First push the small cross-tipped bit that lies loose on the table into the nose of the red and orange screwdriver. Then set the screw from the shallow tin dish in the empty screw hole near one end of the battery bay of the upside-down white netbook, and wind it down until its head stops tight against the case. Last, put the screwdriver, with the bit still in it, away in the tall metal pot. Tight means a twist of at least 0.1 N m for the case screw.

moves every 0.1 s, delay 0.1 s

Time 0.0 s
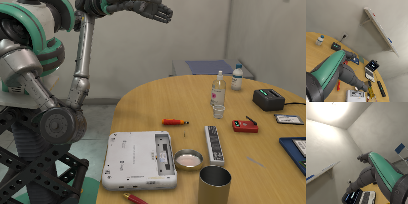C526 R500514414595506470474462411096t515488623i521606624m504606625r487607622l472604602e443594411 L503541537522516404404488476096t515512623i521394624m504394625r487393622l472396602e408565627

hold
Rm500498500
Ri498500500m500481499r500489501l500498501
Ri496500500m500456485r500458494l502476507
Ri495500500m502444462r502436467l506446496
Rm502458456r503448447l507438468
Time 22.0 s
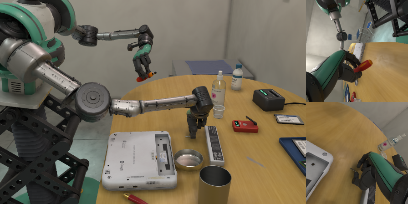C526 R536643473501600499505501600006t517532607i518562608m506543574r490540566l479539560e459586428 L493608543535583455553522582014t515469624i524439625m507440625r489457556l478458551e418582617

R500501500
R500503500
R500504500
R500504500 Lt503483495m499506497
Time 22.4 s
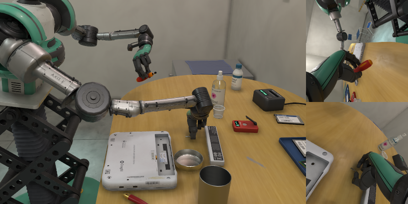C526 R536644473501600499505501600006t517532607i518562608m506543574r490540566l479539560e459586429 L493608543535583455553522582014t515469624i524439625m507440625r489457556l478458551e418582617

R500504500
R500504500
R500504500
R500504500
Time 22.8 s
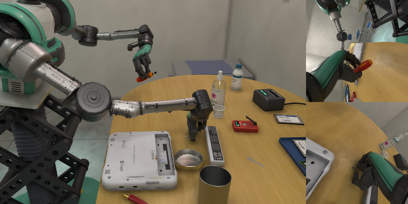C526 R536645473500600499505501600006t517532607i518562608m506543574r490540566l479539560e459586430 L493608543535583455553522582014t515469624i524439625m506440625r489457556l478458551e418582617

R500504500
R500499500i500500501
hold
hold
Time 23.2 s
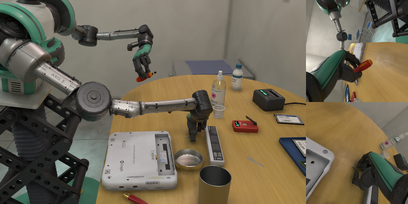C526 R536646473501600499505501600006t517532606i518562607m506543574r490540566l479539560e459586430 L492608543535582455553522582014t515469624i524439625m506440625r489457556l478458551e418582617

hold
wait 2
R499499500
Ri499500500
hold
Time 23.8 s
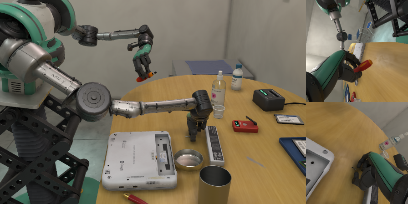C526 R536646473501600499505501600006t517532607i518562608m506543574r490540566l479539560e459586430 L493608543535583455553522582014t515469624i524439625m506440625r489457556l478458551e418582617

hold
hold
R500500500
hold
R500501500
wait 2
Rt500503500i500497500
Rt500505500i500495500
hold
Ri500495500
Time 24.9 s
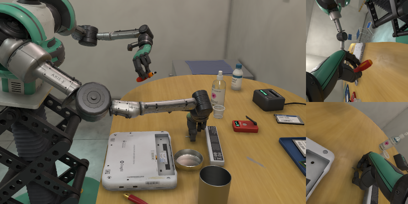C526 R536646473501600499505501600002t517534607i518560608m506543574r490540566l479539560e459586430 L493608543535583455553522582014t515469624i524439625m506440625r489457556l478458551e418582617

Ri500495501
Rt500501500
Rt500502500i500495500
Rt500503500
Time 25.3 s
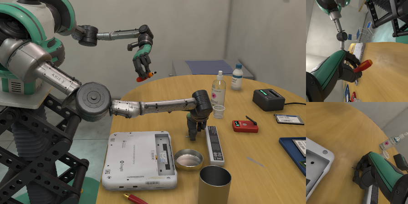C526 R536646474501600499505500600000t517537607i519555608m506543574r490540566l479539560e459586430 L493608543535582455553522582014t515469624i524439625m506440625r489457556l478458551e418582617

Rt500504500
Rt500505500i500499500
Rt500501499i500499499l500500499 Li498510496m500505498
Rt501502498i501496498m500500498r500500498l500500498
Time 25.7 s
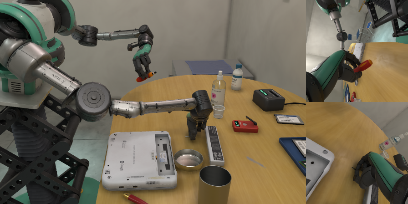C526 R536646473501600499505501600000t517539607i519552608m506543574r490540566l479539560e459586430 L493608543535582455553522582014t515469624i524439625m506440625r489457556l478458551e418582617

Rt501502497i501495497m500500497r500500497l501500497
Rt501503498m500500497r500500497
Rm500500497r500500497l501501497
Ri501496498m500500497r500500497
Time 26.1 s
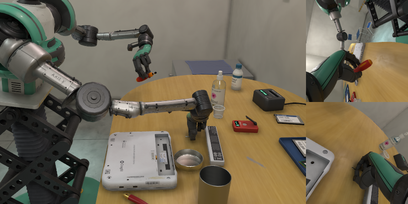C526 R536646473501600499505501600000t518539606i519552607m507544572r490540564l479539558e459586430 L493608543535583455553522582014t515469624i524439625m506440625r489457556l478458551e418582617

hold
Rm500500497r500500497l500500498
hold
Rt500504498m500500497r500501498l500500498
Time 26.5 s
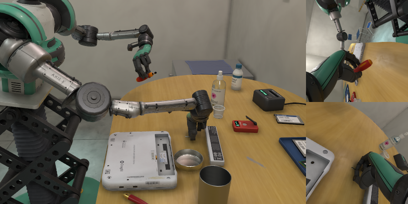C526 R536646473501600499505501600000t518539606i520551607m507544568r490540560l479540554e459586430 L493608543535583455553522582014t515469624i524439625m506440625r489457556l478458551e418582617

hold
R500499500
R500496500m500501498r499501499l500501499
R499493500
R499491500
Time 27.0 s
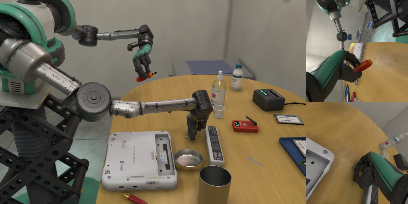C526 R536645473500600499505501600000t518539607i520551608m507544565r490541558l479540553e459586430 L493608543535583455553522582014t515469624i524439625m506440625r489457556l478458551e418582617

R499490499
R500490499
R500491500
R500494500
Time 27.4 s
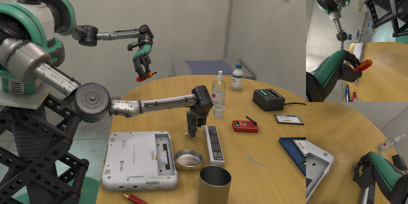C526 R536641473501600499505501600000t518539607i520551608m507545564r490541558l478541552e458586428 L493608543535583455553522582014t515469624i524439625m506440625r489457556l478458551e418582617

hold
hold
hold
Rt501507496i501494496m500500501r500501500
Rt501511494i501491494
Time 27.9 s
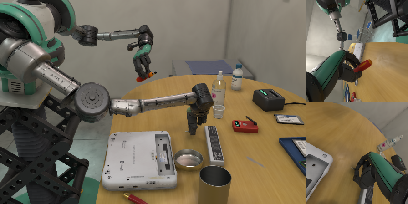C526 R536640473501600499505501600000t518539607i520551608m507545564r490541558l478541552e459585428 L493608543535583455553522582014t515469624i524439625m506440625r489457556l478458551e418582617

Ri501490494m500500499r500501499
Rl500501499
Ri501490493r500501498
hold
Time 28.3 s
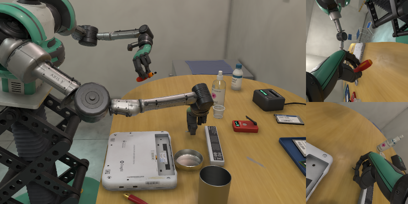C526 R536640473501600499505501600000t517539607i521551608m507545564r490542557l478542552e459585428 L493608543535583455553522582014t515469624i524439625m506440625r489457556l478458551e418582617

Rt502511493
hold
R500498500
R500491501501500500500 L501498498500499503500
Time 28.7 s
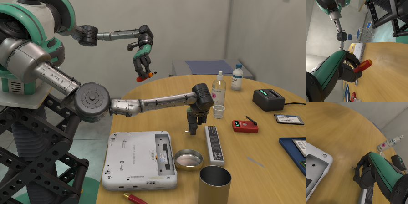C526 R536640473501600499505501600000t517539606i519551608m507545563r490543556l478542551e459585428 L493608543535583455553522582014t515469624i524439625m506440625r489457556l478458551e418582617

R499482501502500501500 L502495495499498506500
R498475504504501502500 L503493492499496510500
R497473507507503503500 L504492490499495513500
R495477511511504506500 L505491489499494515500
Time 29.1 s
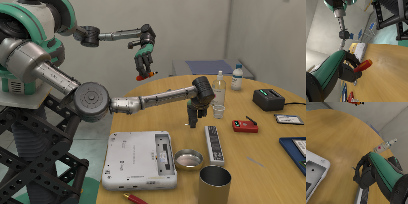C526 R536633474499600503506497600000t517539606i519551608m507545563r490543556l478542551e459585426 L493606541529585456548527583014t515469624i524439625m506440625r489457556l478458551e420583616

R494482514514505507500 L505489488499494516500
R494486517515505508500 L505490487498494516500
R494487518516505508500 L506490487498494516500
R493488518517506508500 L506490488499494517500
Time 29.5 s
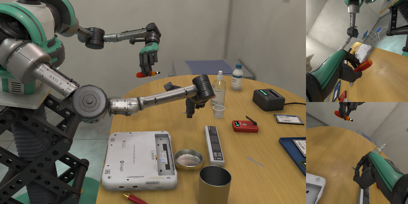C526 R533624482490596524515477596000t517539606i519551608m507545563r490543556l478542551e458586426 L495602535510589456531540587014t515469624i524439625m506440625r489457556l478458551e427584612

R492488518517506508500 L505489488499493517500
R493488518517506508500 L505490487498493516500
R493488518517506508500 L505490488498494516500
R492488518517506508500 L506490488498494516500
